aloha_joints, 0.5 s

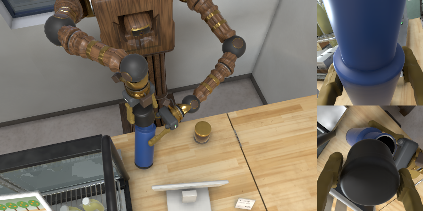R joints 115 6 71 55 119 92 -160, 565 -48 1221, 0 -1 -100, -44 90 -1, 76. L joints 66 28 92 84 17 -15 48, 568 -54 1074, 37 -93 -4, -93 -36 -4, 79. Torso joints 513. Camera 1010 -47 1929, -54 6 -84, 20 98 -5
[1.146, 0.497, 1.613, 1.459, 0.297, -0.259, 0.840, 0.79, 2.015, 0.098, 1.247, 0.960, 2.070, 1.607, -2.799, 0.76, 0.513]

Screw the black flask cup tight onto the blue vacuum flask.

[1.196, 0.439, 1.563, 1.362, 0.315, -0.299, 0.903, 0.70, 2.052, 0.068, 1.271, 0.872, 2.087, 1.680, -2.842, 0.67, 0.513]
